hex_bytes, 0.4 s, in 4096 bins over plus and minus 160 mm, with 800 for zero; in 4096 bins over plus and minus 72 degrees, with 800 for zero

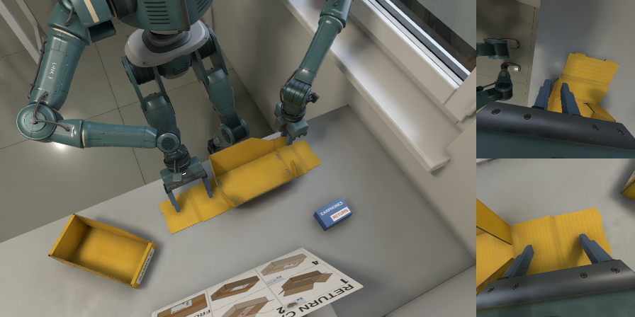R -142 889 373, 23 85 -48, -90 0 -43, 90. L 141 872 575, -2 100 -1, 44 0 -90, 21. Base. Camera 907, -1 87 50, 100 1 0

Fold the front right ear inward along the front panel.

8008008008008008002D880083E8327F87FD7FBFFF800800800
